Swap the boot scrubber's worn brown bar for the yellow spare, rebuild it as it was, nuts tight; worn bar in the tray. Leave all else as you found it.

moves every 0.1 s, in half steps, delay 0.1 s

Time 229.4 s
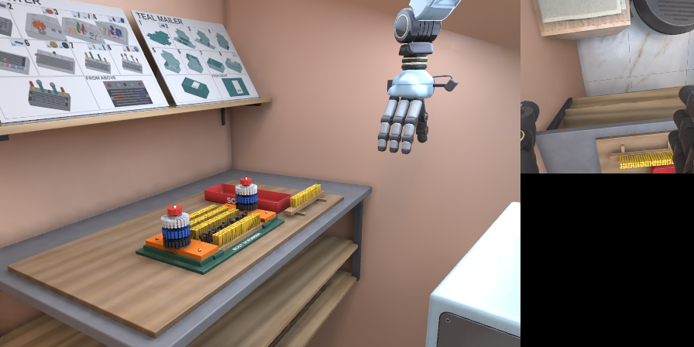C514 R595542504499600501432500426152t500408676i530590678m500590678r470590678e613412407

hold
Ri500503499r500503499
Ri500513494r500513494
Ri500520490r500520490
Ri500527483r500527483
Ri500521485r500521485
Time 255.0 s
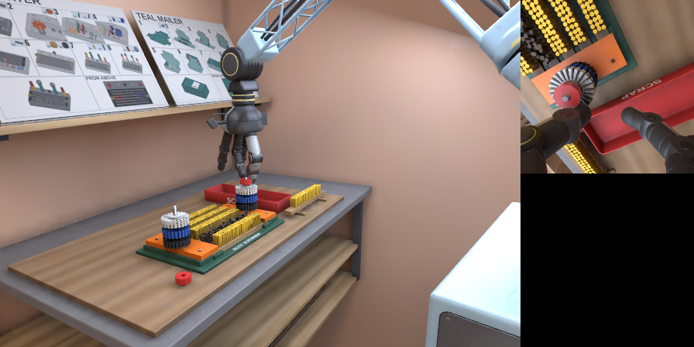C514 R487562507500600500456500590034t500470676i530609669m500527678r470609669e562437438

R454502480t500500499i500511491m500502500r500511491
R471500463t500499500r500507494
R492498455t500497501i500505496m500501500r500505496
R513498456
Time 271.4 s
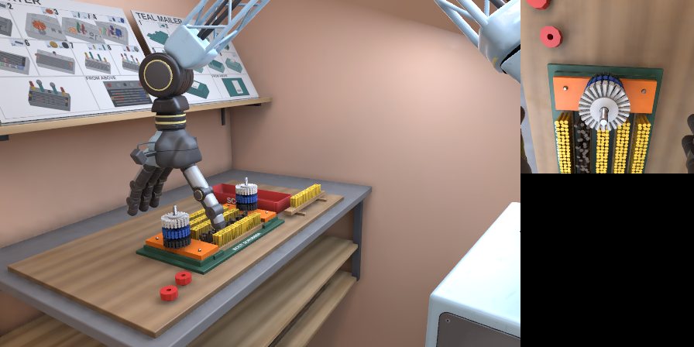C514 R455570443499600501416499555152t500397669i530602671m500601672r470602671e545430420

R500544500t500502501i500498501r500498501
R500540500t500505502i500497501m500498501r500497501
R500536500t500502501i500498501m500499501r500498501
R502524501m500501500
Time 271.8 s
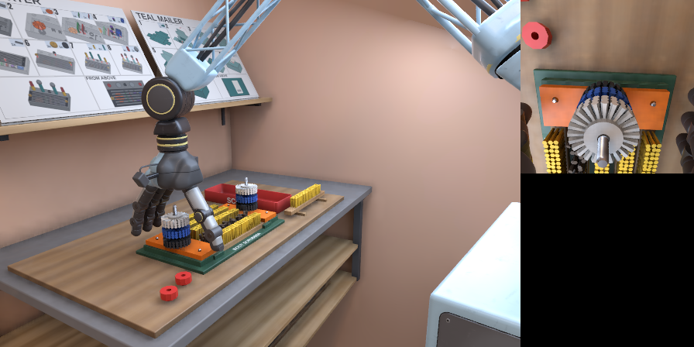C514 R454580443499600501416499555152t500402672i530597674m500597674r470597674e541435423

Rt500504502i500498501m500498500r500498501
Rt500510505i500495503m500495502r500495503
Rt500511505i500494503m500494503r500494503
Rt500497499i500501500m500502500r500501500
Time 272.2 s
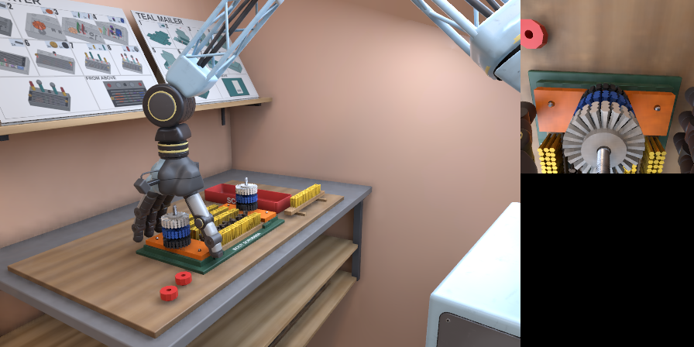C514 R455582443499600501416499555152t500408676i530593676m500593676r470593676e540436423

Ri500500501m500501500r500500501
R499500497500502500500i500497502m500497502r500497502
R499500497500500500500i500491502m500492502r500491502
Rm500489502
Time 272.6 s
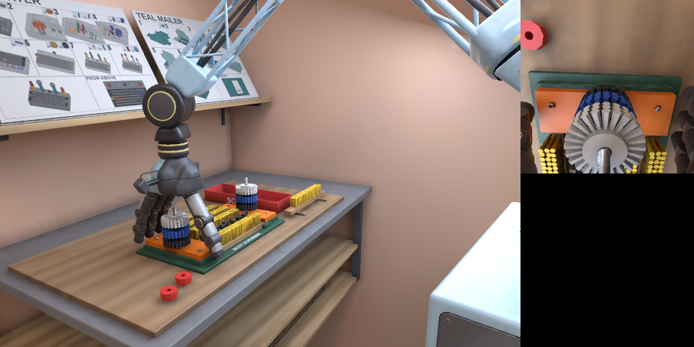C514 R455582442499600501417499555152t500403674i530592678m500593677r470592678e540436423

Ri500495500m500494501r500495500
Ri500496500m500496500r500496500
Rt500508504i500499501m500499501r500499501
Rt500514506i500496501m500496501r500496501
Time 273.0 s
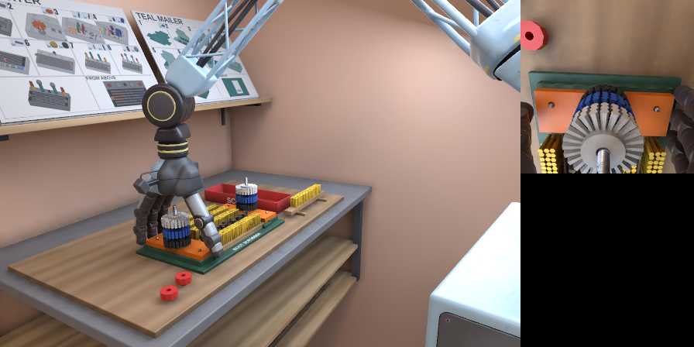C514 R454582442499600501416499555152t500403673i530583678m500584678r470583678e540436423

Rt500519507i500493502m500493502r500493502
Rt500517506i500492502m500492502r500492502
Rm500491502
Ri500492502
hold
Rt500515505
R500498500
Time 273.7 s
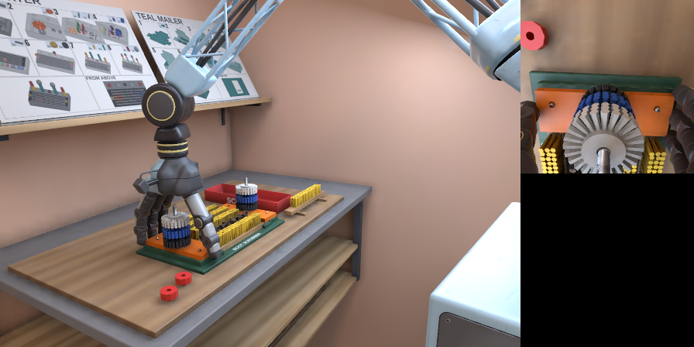C514 R454582442499600501416499555151t500409676i530583679m500583679r470583679e540436423

R502484501
R502468501e519486497
R500456500
R500450500
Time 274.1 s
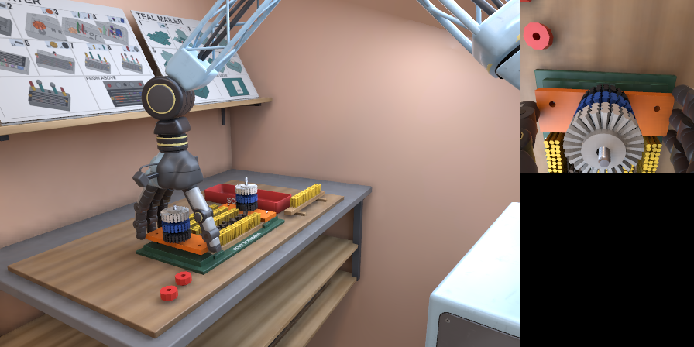C514 R455577442499600501416499555151t500409676i530583679m500583679r470583679e541435423

R498446499
R500446500
R502448501
R500448500
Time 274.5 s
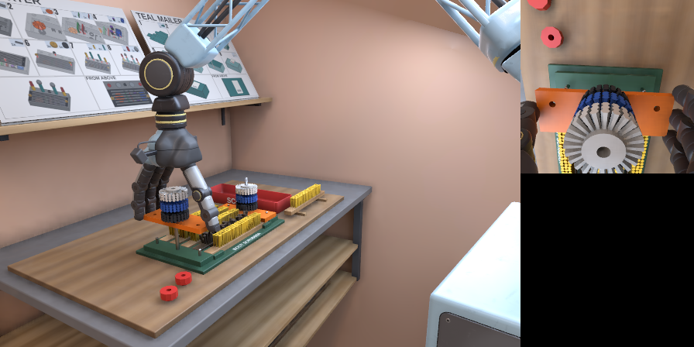C514 R454566442499600501416498555151t500409676i530583679m500583679r470583679e546430420

R500448500
R499448502
R500446500
R500444500
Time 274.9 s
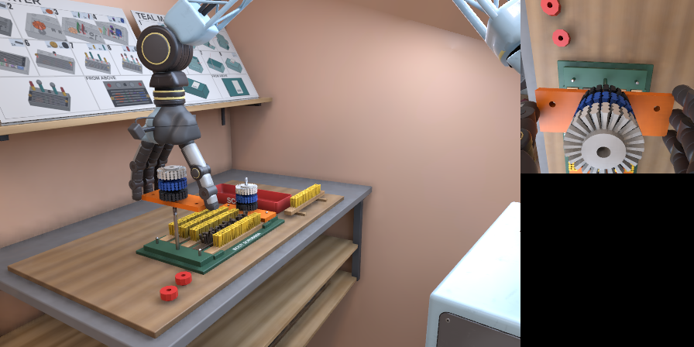C514 R454555442499600501416498555151t500409676i530583679m500583679r470583679e550426416

R496452498500502500500
R491464496e506494496
R481486489498504499500
R472510483498508499500
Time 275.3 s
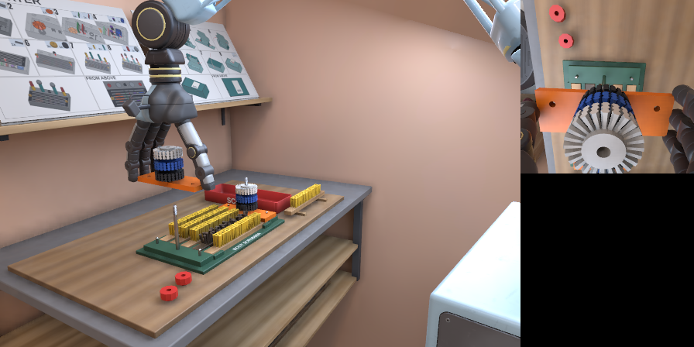C514 R453546441499600501417499556151t500409676i530583679m500583679r470583679e552423414

R459532475500510500500
R449544468500510500500t500513505m500491503r500492502
R438554463500514500500
R428562459499516502500
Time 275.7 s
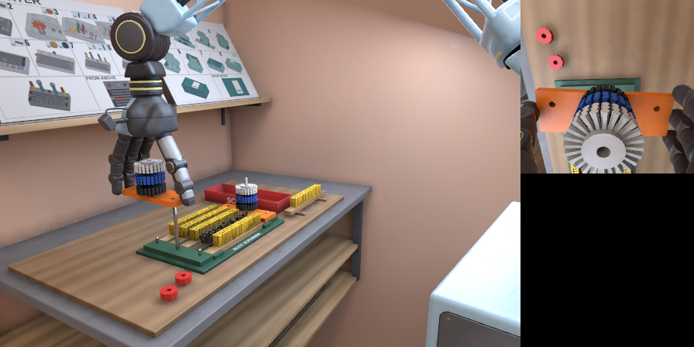C514 R442555435499600500422500563151t500408676i530582679m500583679r470582679e541429414

R434570457499516502500
R446574465500514500500
R466572478500508500500e450544508
R481570489e467538514
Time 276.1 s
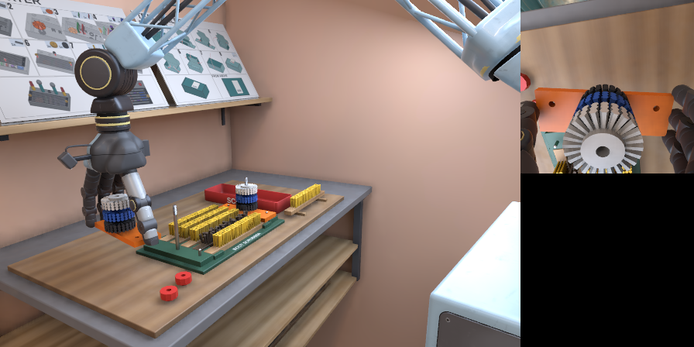C514 R431569428500600499429501570151t500408676i530582679m500583679r470582679e529437414

R494556495
R501540498
R500518500
R502504501
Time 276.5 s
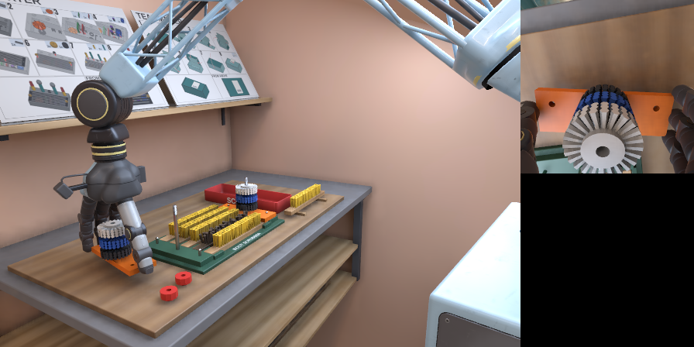C514 R429580427500600499429500570151t500408676i530582679m500583679r470582679e523443416

hold
hold
R502508501
R500516500
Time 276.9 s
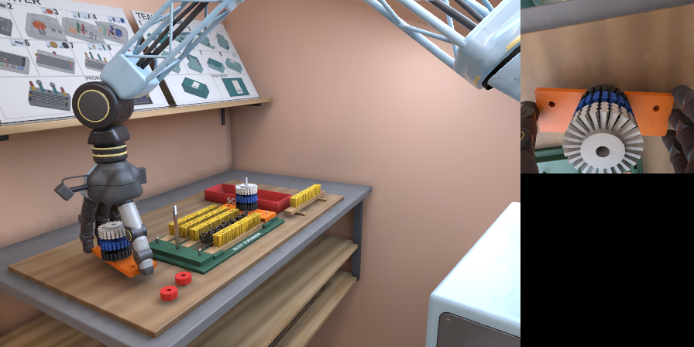C514 R429580427499600499429500570151t500408676i530582679m500583679r470582679e523444416

R500522500
R500520500
R502518501
R500516500499502502500
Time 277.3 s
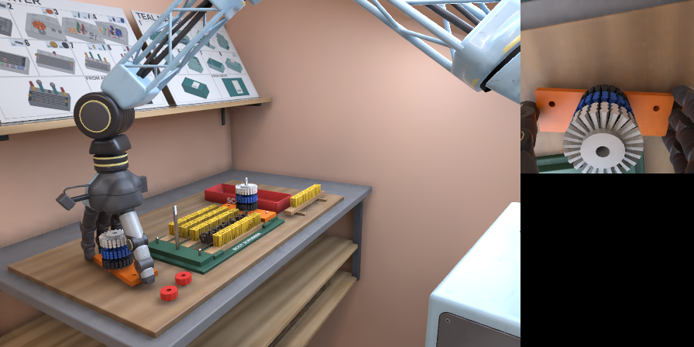C514 R429586427500600499429500570151t500408676i530582679m500583679r470582679e521446417

hold
hold
hold
R500500500500500500500
hold
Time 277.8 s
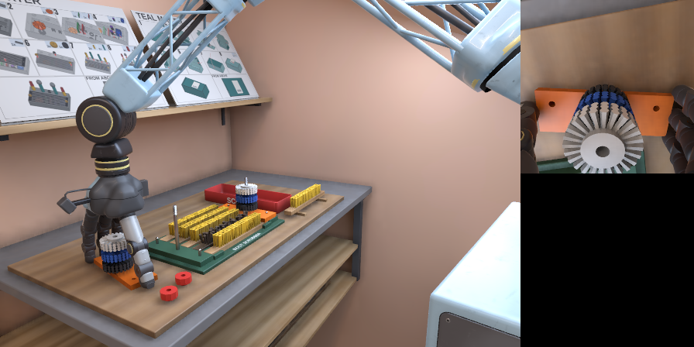C514 R429586427498600500430499571151t500408676i530582679m500583679r470582679e521446417

hold
hold
hold
hold
hold
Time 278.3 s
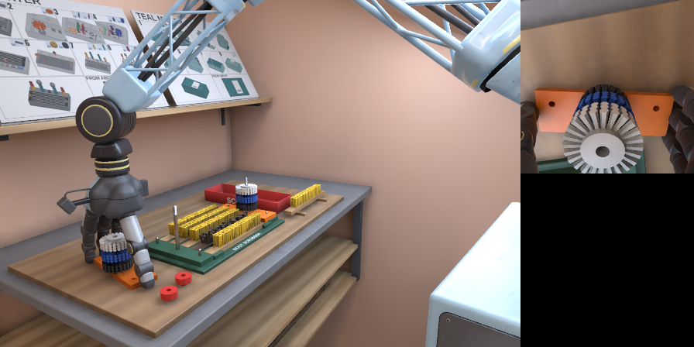C514 R429586427498600500430499571151t500408676i530582679m500583679r470582679e521446417

hold
Rt500512504m500492502
R500502500t500506502i500496501m500496501r500497501
R500504500498500499500t500499500i500501500m500501500r500501500
hold
R500504500498498499500i500501500m500501500r500501500
Rt500500499i500501500m500501500r500502500
R500500500t500499499i500502500m500502500r500503500
R500476500t500495496i500507499m500507499r500508499
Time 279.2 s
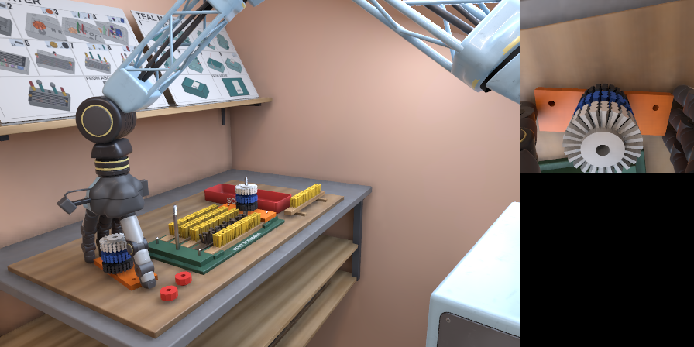C514 R429586427498600500429499571152t500406676i530584679m500584679r470583679e521446417

R503446503498504499500t500493495i500510497m500512496r500513496
R511422514498518499500t500495497i500508497m500508497r500509497
R526418529499536497500t500498500i500505498r500504498
R546434549501564498500t500501501
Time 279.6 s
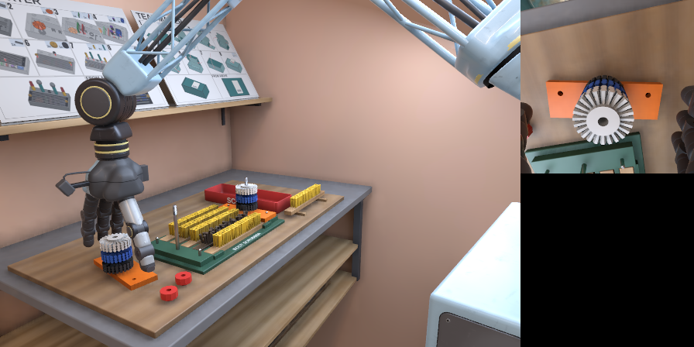C514 R430577428499600499433500575152t500401672i530593677m500594676r470595676e525441415

R561452565501586498500e542458484
R568462574498598499500t500502501
R570466578498600499500
R571468576501600498500
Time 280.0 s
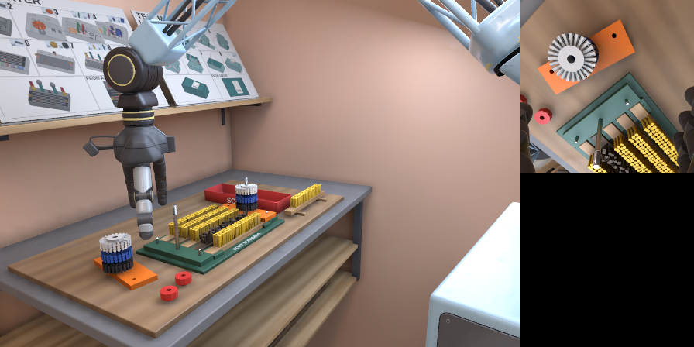C514 R442565441499600499486501599152t500402673i530595676m500595676r470595676e534432411

R571468576502600496500
R570468578502600496500
R570468578501600498500e523482493
R569468575501600498500e522484495
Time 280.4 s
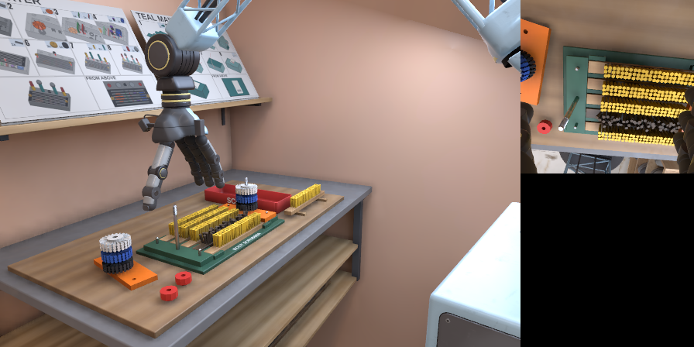C514 R457558458500600499558501582152t500402673i530595676m500595676r470595676e540426407

R571468576502600496500e516488494
R569468575502600496500
R569470575501600498500
R569472575501598498500
